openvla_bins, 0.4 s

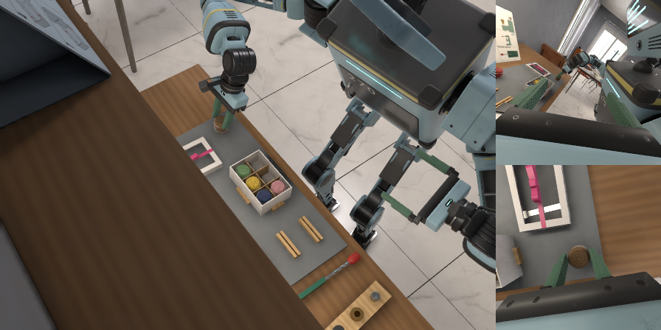R -78 -134 1472, -27 66 70, -60 -69 41, 41. L 337 24 1090, -70 -57 42, 66 -75 9, 110. Camera 1232, 3 -54 -84

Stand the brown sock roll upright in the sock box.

128 125 124 128 128 128 67 128 128 128 128 128 128 255
